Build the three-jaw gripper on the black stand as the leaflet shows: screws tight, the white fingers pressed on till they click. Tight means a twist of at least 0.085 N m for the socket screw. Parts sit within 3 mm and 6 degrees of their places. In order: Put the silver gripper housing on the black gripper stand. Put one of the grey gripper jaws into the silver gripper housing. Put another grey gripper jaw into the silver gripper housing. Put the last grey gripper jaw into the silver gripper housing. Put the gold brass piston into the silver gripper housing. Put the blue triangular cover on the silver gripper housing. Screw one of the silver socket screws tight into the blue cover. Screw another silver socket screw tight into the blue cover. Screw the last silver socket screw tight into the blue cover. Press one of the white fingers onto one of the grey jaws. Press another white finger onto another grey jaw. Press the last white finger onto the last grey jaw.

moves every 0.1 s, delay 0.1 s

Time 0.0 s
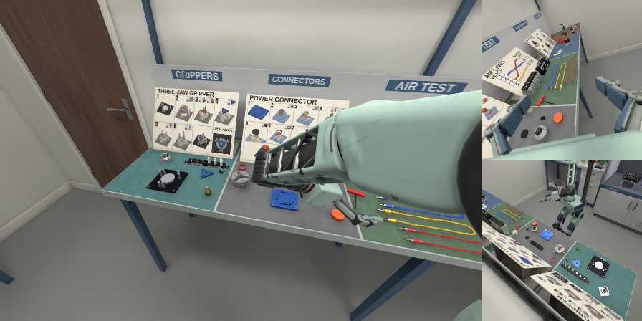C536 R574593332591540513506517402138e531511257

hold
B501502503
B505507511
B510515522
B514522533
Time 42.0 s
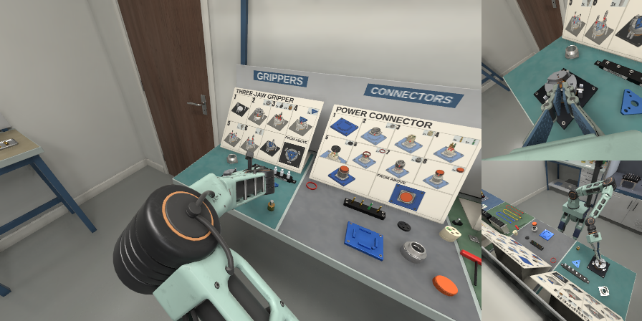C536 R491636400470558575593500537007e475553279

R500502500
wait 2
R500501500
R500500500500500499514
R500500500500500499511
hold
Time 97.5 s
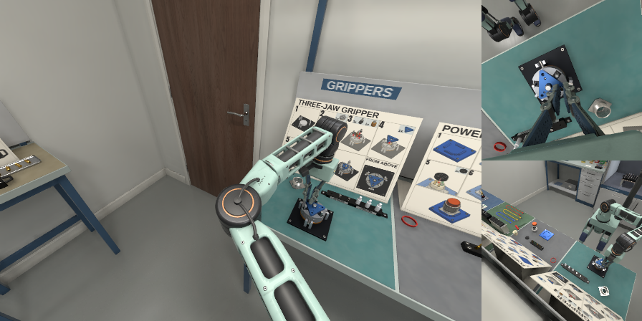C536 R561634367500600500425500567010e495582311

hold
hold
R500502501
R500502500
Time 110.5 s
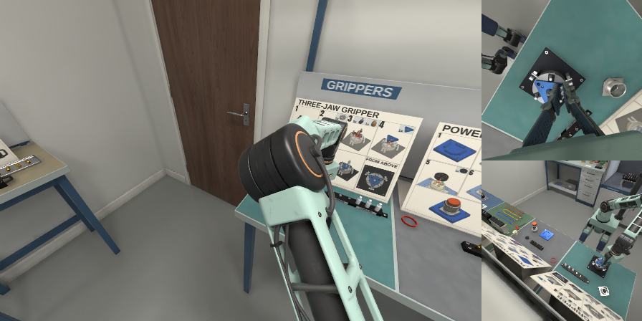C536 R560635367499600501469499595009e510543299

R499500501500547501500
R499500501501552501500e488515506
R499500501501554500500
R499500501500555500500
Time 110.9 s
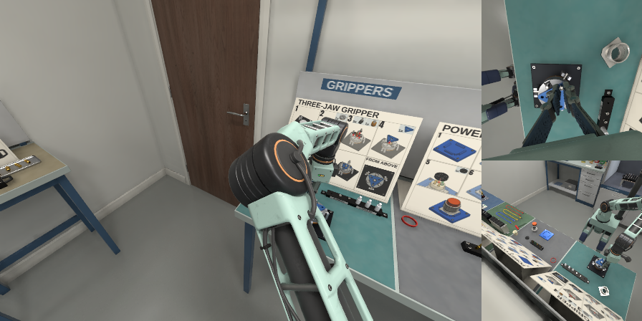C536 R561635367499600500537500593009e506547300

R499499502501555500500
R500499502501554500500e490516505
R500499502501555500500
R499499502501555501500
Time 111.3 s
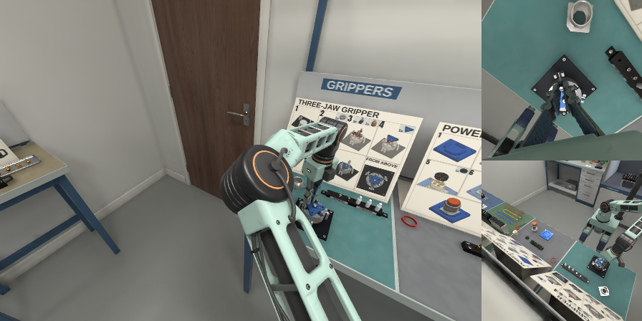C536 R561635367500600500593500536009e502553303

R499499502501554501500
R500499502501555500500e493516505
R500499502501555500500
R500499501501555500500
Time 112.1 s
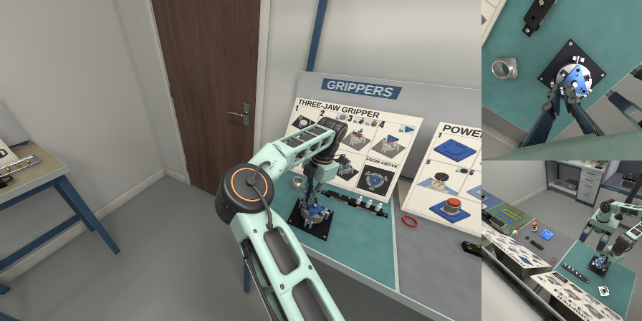C536 R561635367499600500529500404009e497565306

R501499500501554500500
R501500500501555500500
R501500500501555500500e498512503
R501500500500555501500
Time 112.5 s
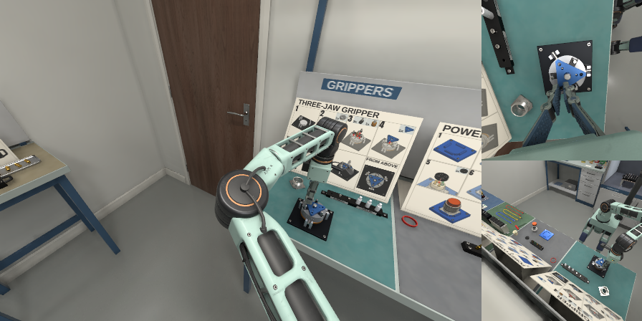C536 R561635367500600501450500413009e496570308

R501500499500554501500
R500500499500555500500e498512503
R500500499500554500500
R500500500500554501500
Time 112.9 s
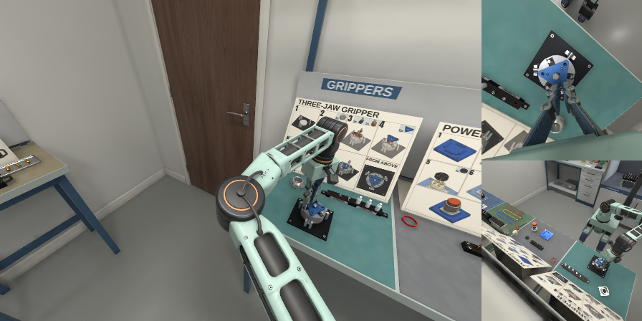C536 R561635367500600500403500477009e495575309

R500500499501555501500
R500500499501550500500e499509502
R500500499500542500500
R500500500500528501500
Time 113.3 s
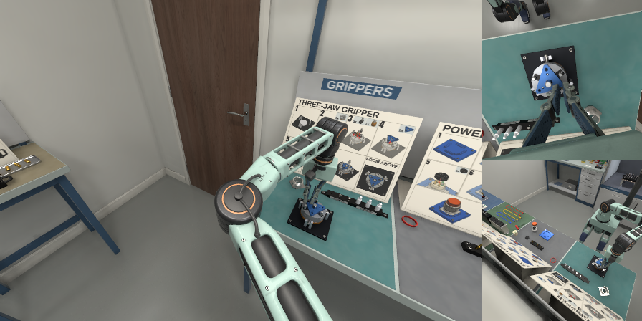C536 R561635367500600501414499552009e495578310

R500500500500513501500
hold
R499500500500500500500
hold
R499500500500500500514
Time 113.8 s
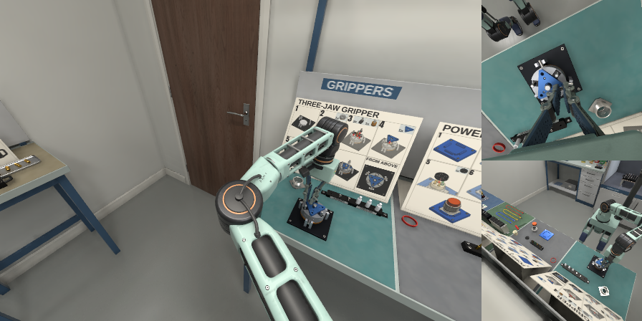C536 R561635367499600500425499567009e495579310

R499500500500500500506
hold
hold
R501500500500492500500
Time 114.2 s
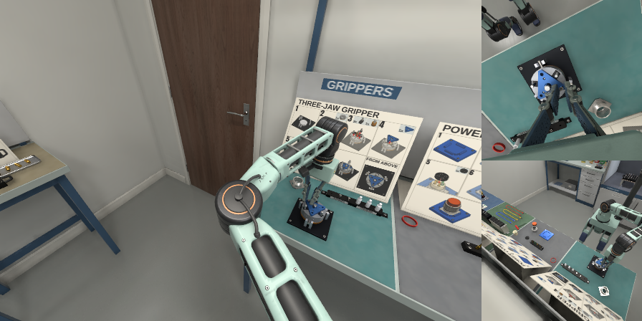C536 R561635367499600500425499567015e495579310

R501500500500478500500
R500500500500464500500e500496499
R500500500500453499500
R500500500500448499500e499495498
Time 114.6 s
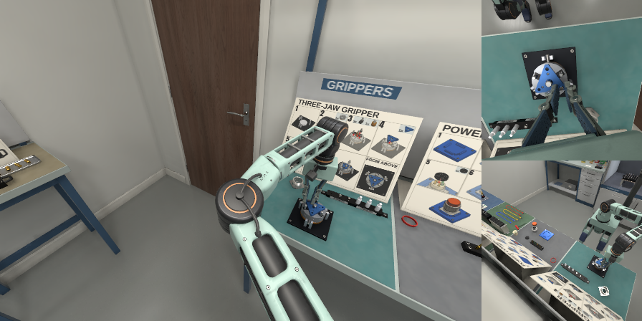C536 R561635367499600501405499532015e495577310

R500500500499446499500
R500500500499447499500
R500500501500447500500e501491498
R500500500500446500500
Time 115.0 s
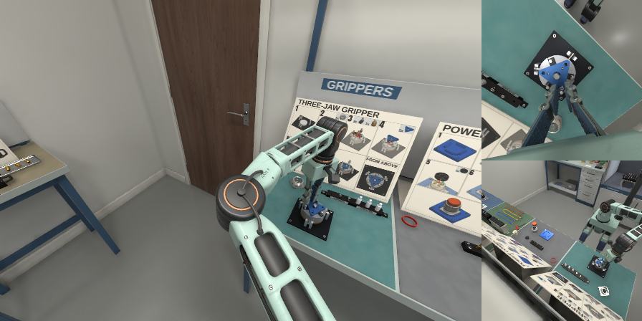C536 R561635367500600500411500454015e495574309

R500500500500445499500
R500500500500445499500e501491497
R500500500499446499500
R500500501499446499500
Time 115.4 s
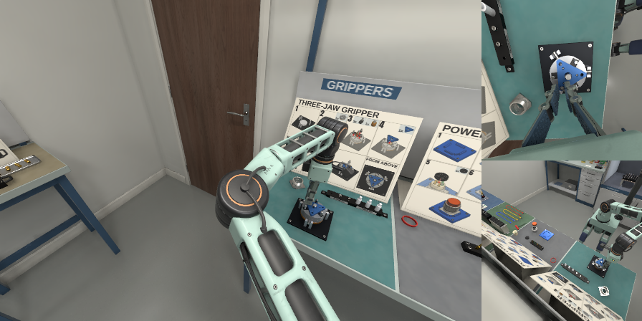C536 R561635367499600501473500404015e496570308

R500500500500446499500e501490497
R500500500500445500500
R500500500500445500500
R501500501500446499500e503488496
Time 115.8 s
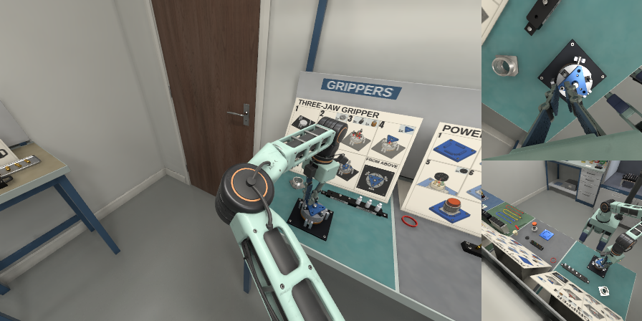C536 R561635367499600500553501415015e497565306

R500500500500447499500
R499500500500447499500
R501500500500446499500e505488496
R501500500499445499500
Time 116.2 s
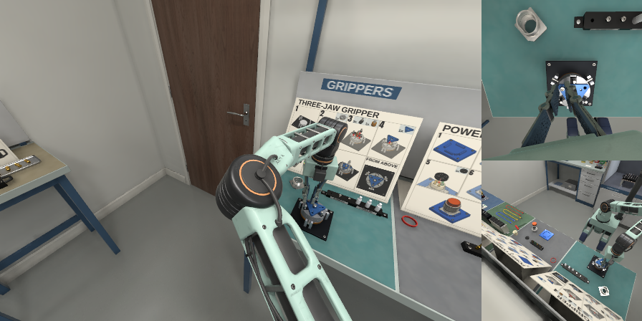C536 R561635367500600501598500480015e499559304

R500500501499447500500
R500500500500446500500e507486496
R501500500500447499500
R500500500500446499500
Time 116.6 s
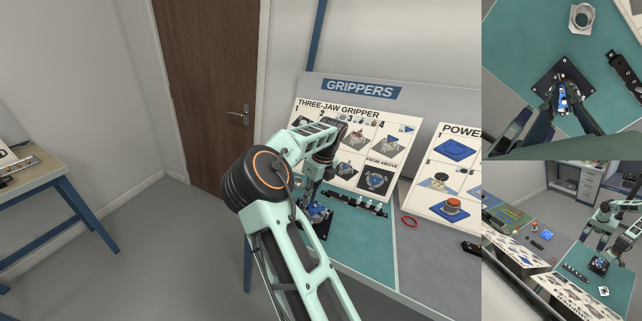C536 R561635367499600500582500558015e502554303

R500500500500446500500
R500500500500445500500e510487495
R500500500500445499500
R500500500500450499500
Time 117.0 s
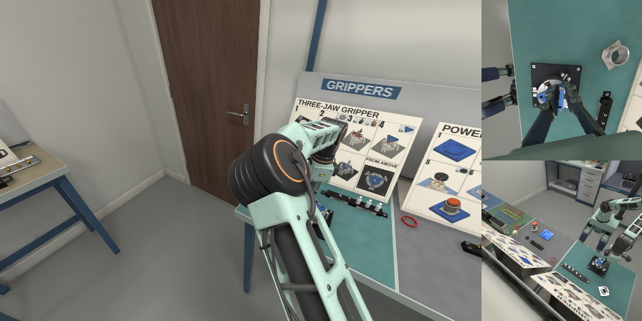C536 R560635367499600501514499599015e506547300

R501500500500458499500
R500500500500471500500
R500500500499487500500
hold
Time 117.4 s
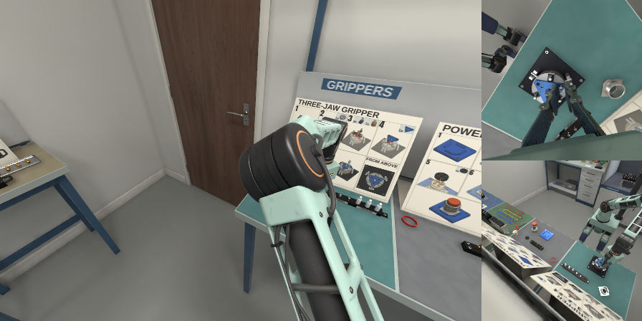C536 R560635367499600501460499592015e510542298

hold
R500500500500500500485
hold
hold
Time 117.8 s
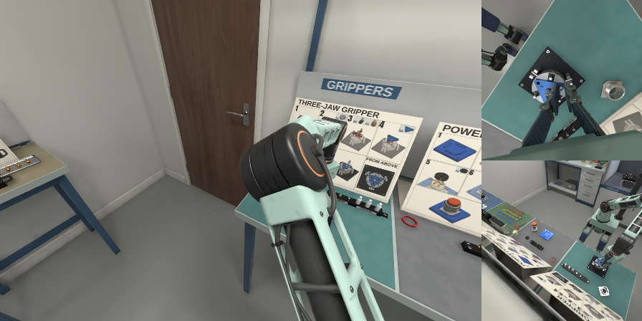C536 R560635367500600500460500591011e510542299

hold
hold
hold
R499500501501508500500
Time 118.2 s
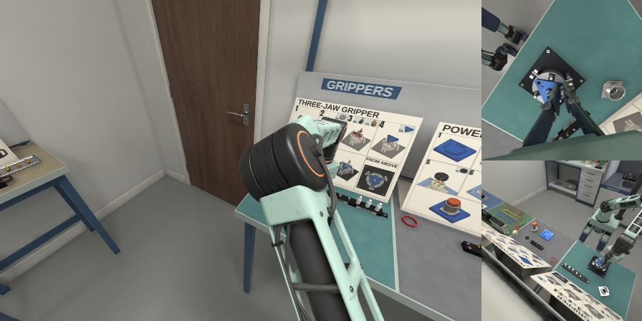C536 R561635367500600500460500592009e510542299

R499500501501523500500e492507503
R499500501501537501500
R499500501500546501500
R499500501501552501500e488515505
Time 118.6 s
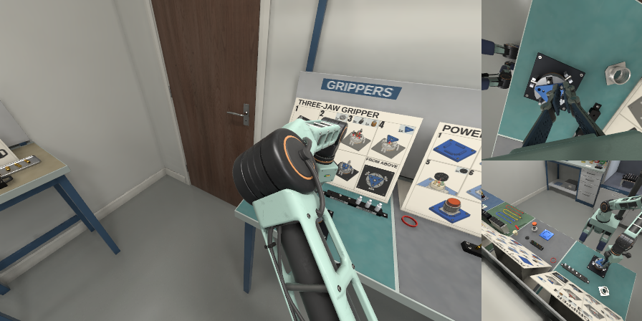C536 R561635367499600500499500600009e508545300

R499500501501554500500
R499500502501556500500
R499500502501555500500
R499500502501555500500e490516506
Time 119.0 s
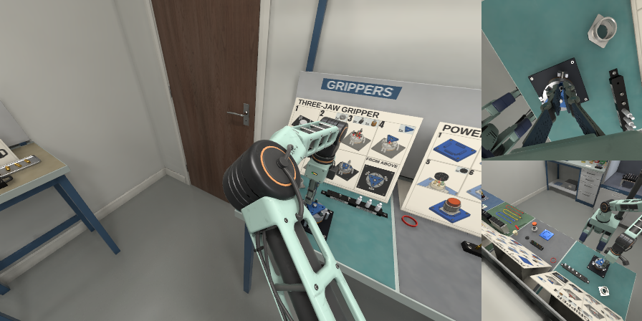C536 R561635367499600500571500570009e503551302

R499500502501555501500
R500499502501554501500
R500499502501554500500e493515505
R500499502501555500500
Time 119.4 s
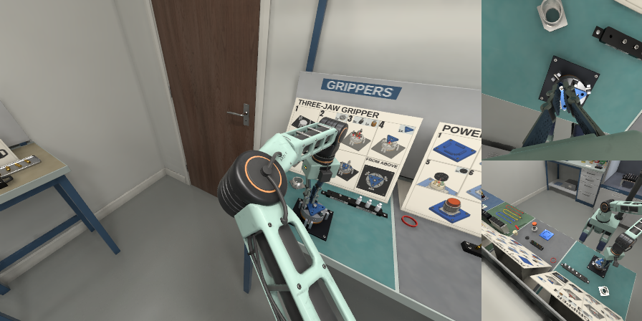C536 R561635367499600500600501496009e500557304

R500499502501555500500
R500499502501555500500e495515504
R500499502501555500500
R501499502501555500500
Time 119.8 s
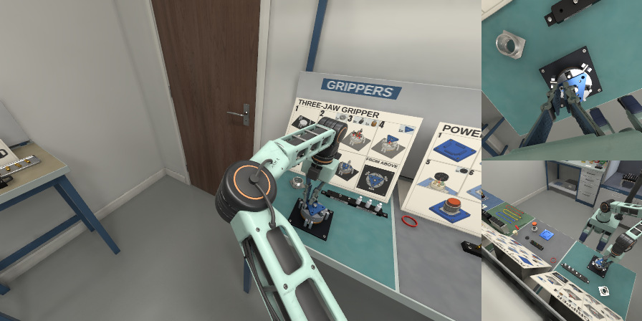C536 R561635367499600500565500424009e497563306

R501499501501554500500
R501499501501555500500e497513504
R501499501501555500500
R501500500501555500500
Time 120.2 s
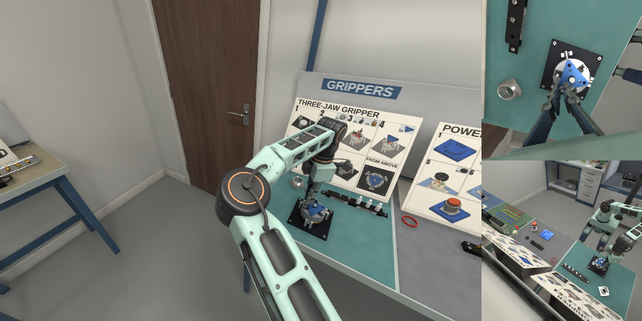C536 R561635367499600500489500401009e496568307

R501500500501555500500e498511503
R501500500501554500500
R501500500500554500500
R501500499500554500500e500509503
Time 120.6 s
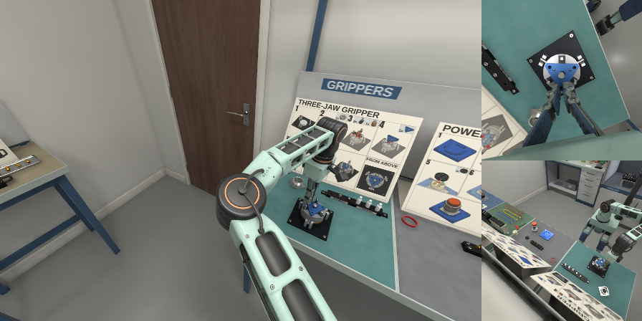C536 R561635367499600500420500440009e495573308

R500500499501554500500
R500500499501554500500e498510502
R500500499501554500500
R500500500500551501500
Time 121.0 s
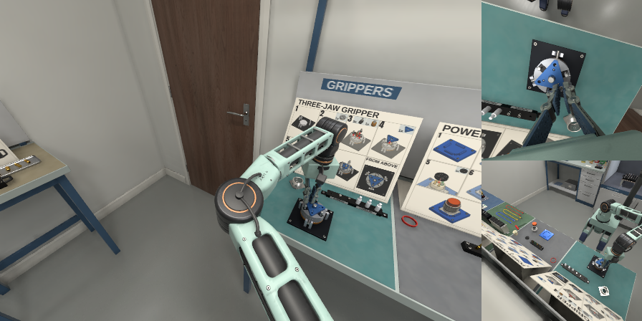C536 R561635367500600501402500518009e495577309

R500500499500542501500e501507502
R500500499501529500500
R500500499501514500500
hold
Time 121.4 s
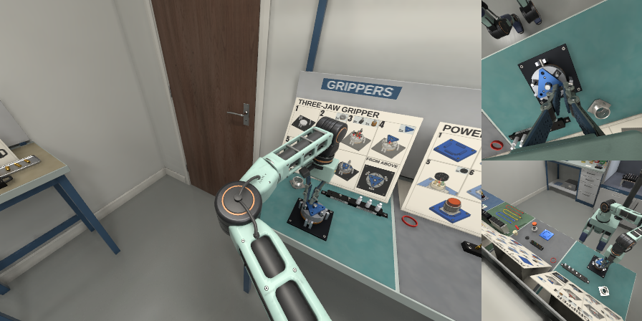C536 R561635367500600500424500566009e495579310

R499500500
R499500500500500501500
hold
hold
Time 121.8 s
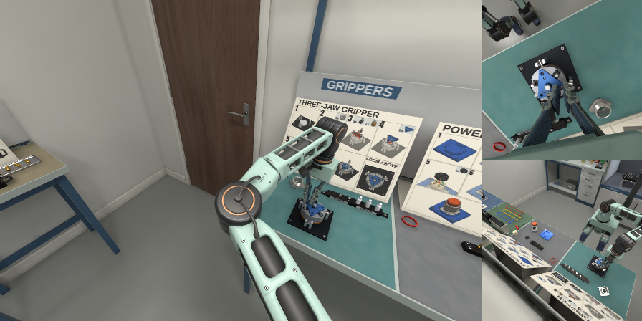C536 R561635367500600500425500566009e495580310

R499500500500500500515
R499500500500500500506
hold
hold
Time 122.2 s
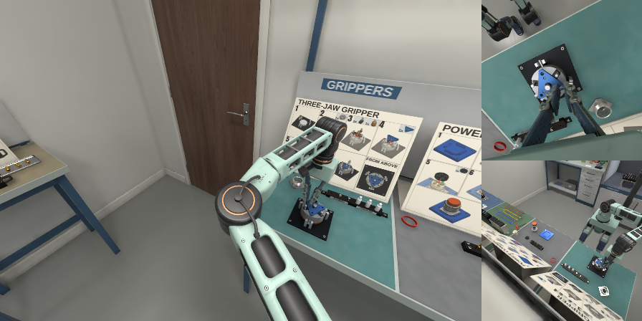C536 R561635367500600500425500567014e495580310

R500500499500492501500
R500500499500478500500
R501500500500464500500
R500500500500453500500e500496499
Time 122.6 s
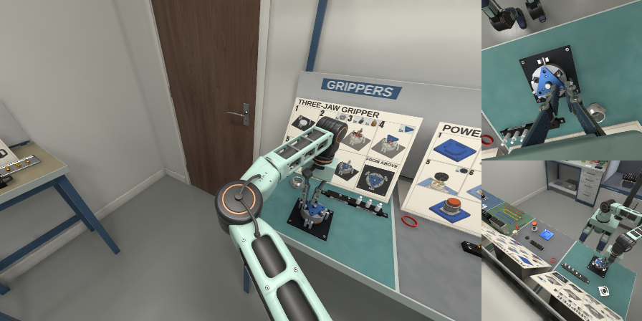C536 R561635367499600500409499541015e495578310

R501500501500447499500
R500500501500445499500
R499500500499445500500
R500500500499446499500e500494498
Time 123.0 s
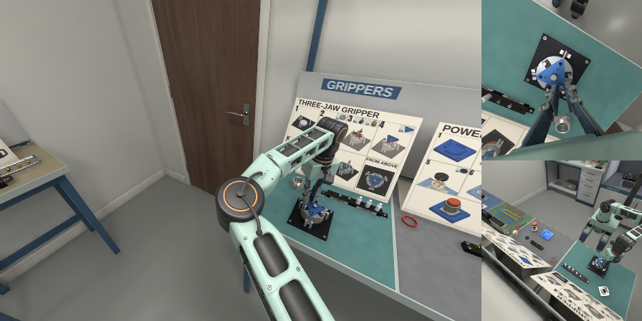C536 R561635367499600501404499472015e495575309

R500500500500446499500
R500500500500445499500
R501500500500446500500e502491498
R500500500499446500500
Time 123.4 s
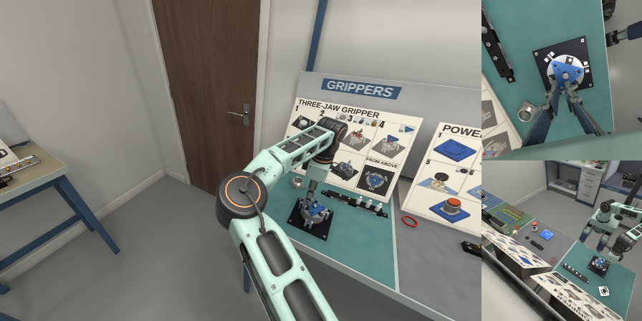C536 R561635367499600501455500411015e495571308

R500500500500447499500
R500500501500446499500
R500500500500446499500e502490497
R500500500500446499500
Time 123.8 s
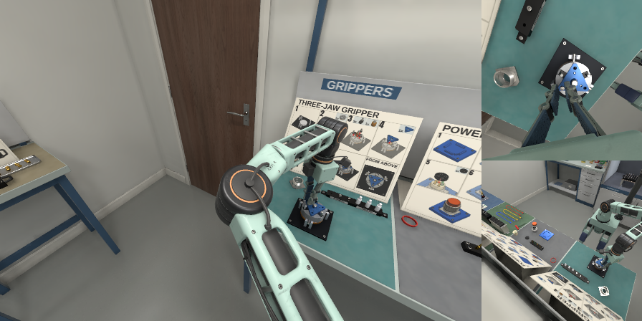C536 R561635367499600500534501406015e497566307

R500500500500447499500
R500500500499445500500e504489497
R500500501499446500500
R500500501500446499500
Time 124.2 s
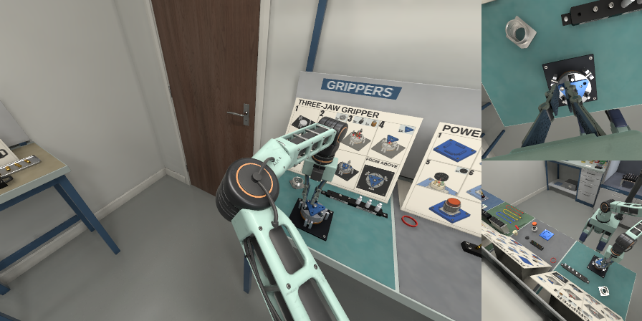C536 R561635367499600500592501461015e498562305

R500500500500447499500
R500500500500446499500e505488496
R501500500500445500500
R501500500500447500500
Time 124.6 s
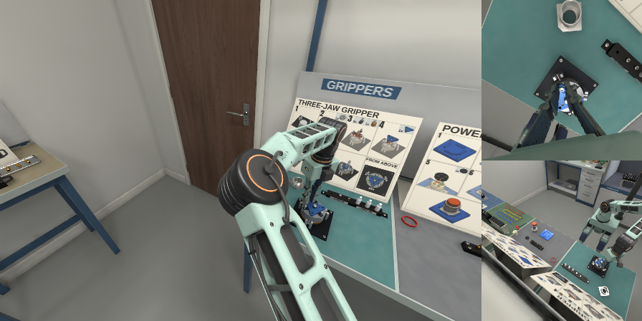C536 R560635367500600501592500540015e500556303

R500500500500446499500
R500500500500446499500e507488495
R500500500499445499500
R500500500499446499500
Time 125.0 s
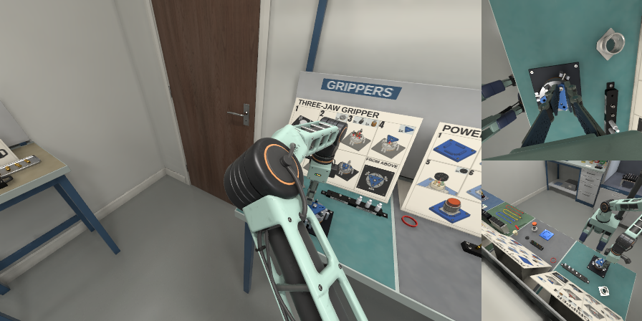C536 R561635367500600501533500594015e504549301

R500500500500451500500
R500500500500458500500e509490497
R500500500500471500500
R500500501500487500500
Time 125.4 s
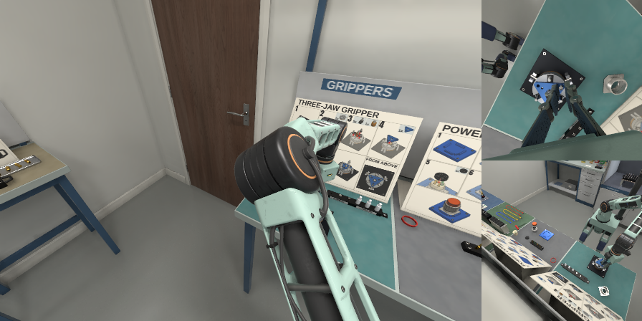C536 R560635367500600501466499594015e508544299

hold
R500500500
R499500500500501500485
hold
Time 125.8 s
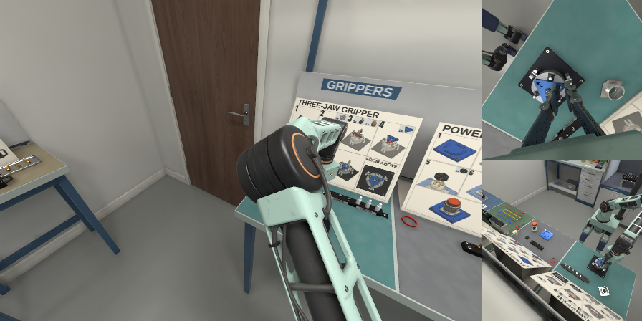C536 R560635367499600501460499592015e509543299

R500500500500500500500
hold
hold
hold
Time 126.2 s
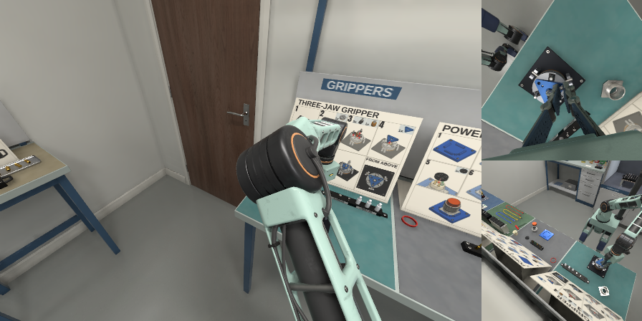C536 R560635367500600500460499592009e509543299

R500500501500508500500
R500500501500522500500
R500500501501536500500
R499500501501547500500e489513505
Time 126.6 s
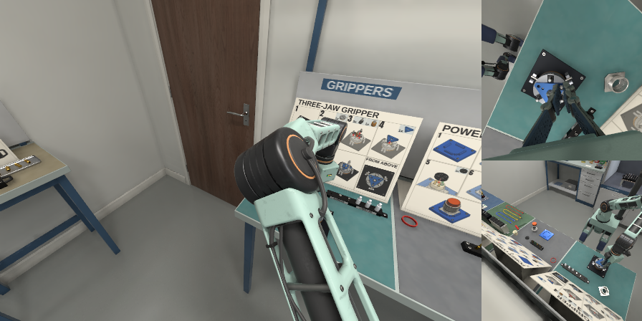C536 R561635367500600500481500598009e508544299

R499500501501553501500
R499499501501554501500
R499499502501553501500e490516506
R499499502500555500500
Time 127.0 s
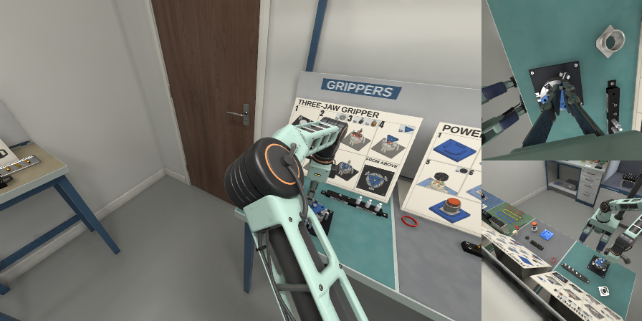C536 R560635367499600500556500583009e504549301

R499499502500554500500
R500499502501555500500
R500499502502555500500e491515504
R500499502501554500500
